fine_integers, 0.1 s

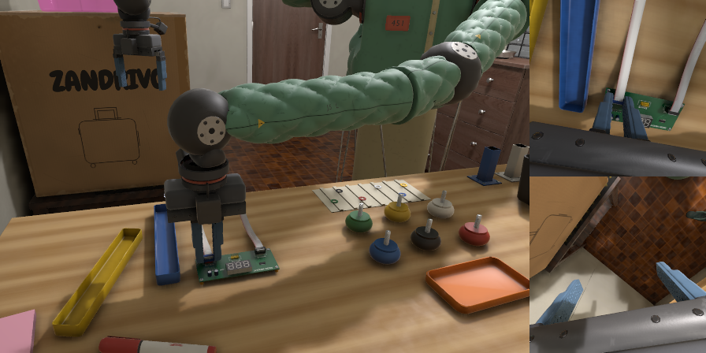R 537 -664 1028, 0 0 -100, 1 100 0, 110. L 947 -282 867, 0 0 -100, -55 83 0, 16. Camera 1380 -53 1216, -87 -28 -41, -31 95 2
53657,-66421,102823,98,31415,-5,11000,94680,-28172,86679,-9040,30082,-27,1599

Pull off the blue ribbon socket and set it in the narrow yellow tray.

53609,-66385,102880,120,31415,-23,11000,94756,-28155,88327,-9039,30071,2,0
